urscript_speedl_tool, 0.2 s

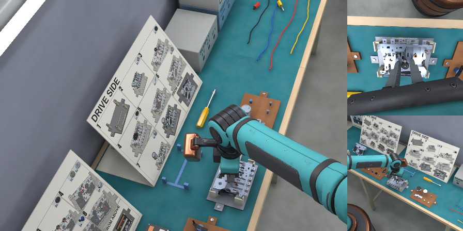R 37 1180 701, 0 100 0, -12 0 -99, 22. Camera 2014, -8 79 61, 99 10 0

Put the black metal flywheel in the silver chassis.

speedl(in_tool([0.004, -0.026, -0.084, 0.00, -0.03, 0.13]), a=5)
rq_move(204)
